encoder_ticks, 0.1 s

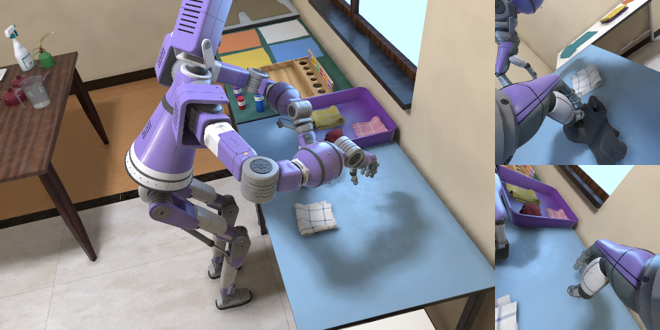R joints 99 82 -83 101 95 -41 -16, 506 -363 895, 3 1 -100, 87 50 3, 37, tips 15 21 124, 21 73 125, 4 73 125, -13 73 122. L joints 85 10 -81 91 74 -49 -23, 394 -193 826, -1 -16 -99, 8 98 -16, 2, tips 17 -41 123, 22 -60 126, 4 -58 125, -12 -51 122. Torso joints 405. Base. Camera -13 -1253 1876, 13 74 -66, 95 -28 -13
3170,2976,1109,3193,3126,1583,1869,37,15,21,124,21,73,125,4,73,125,-13,73,122,3017,2158,1131,3084,2885,1486,1789,2,17,-41,123,22,-60,126,4,-58,125,-12,-51,122,405,0,0,2048

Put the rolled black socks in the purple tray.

3170,2976,1109,3194,3125,1583,1870,37,15,21,124,21,73,125,4,73,125,-13,73,122,2990,2194,1146,3112,2892,1522,1768,0,18,-62,114,20,-42,120,5,-51,121,-12,-52,122,405,0,0,2048
